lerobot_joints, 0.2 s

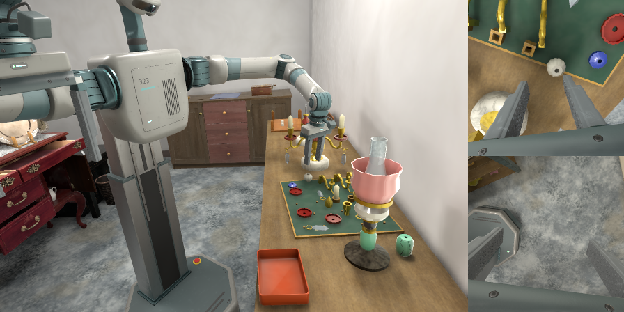R joints 106 76 -76 112 -75 115 -140, 454 -478 442, 0 0 -100, 0 -100 0, 128. L joints 84 67 -105 107 84 -79 17, 493 449 106, -13 6 -99, -41 -91 -1, 52. Torso joints 790. Base. Camera 928 -608 594, -59 72 -37, 79 60 -9
{"right_j1.pos": 105.7, "right_j2.pos": 75.6, "right_j3.pos": -75.9, "right_j4.pos": 111.6, "right_j5.pos": -74.6, "right_j6.pos": 115.4, "right_j7.pos": -140.1, "right_grip.pos": 100, "left_j1.pos": 84.0, "left_j2.pos": 66.9, "left_j3.pos": -104.8, "left_j4.pos": 107.1, "left_j5.pos": 83.6, "left_j6.pos": -79.2, "left_j7.pos": 17.5, "left_grip.pos": 41, "t1.pos": 789.6, "forward.pos": 0.0, "left.pos": 0.0, "turn_left.pos": 0.0}

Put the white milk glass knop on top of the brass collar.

{"right_j1.pos": 105.7, "right_j2.pos": 75.7, "right_j3.pos": -75.9, "right_j4.pos": 111.6, "right_j5.pos": -74.5, "right_j6.pos": 115.4, "right_j7.pos": -140.1, "right_grip.pos": 100, "left_j1.pos": 80.8, "left_j2.pos": 64.9, "left_j3.pos": -105.3, "left_j4.pos": 107.7, "left_j5.pos": 81.4, "left_j6.pos": -76.2, "left_j7.pos": 21.7, "left_grip.pos": 41, "t1.pos": 789.7, "forward.pos": 0.1, "left.pos": -0.2, "turn_left.pos": 0.0}
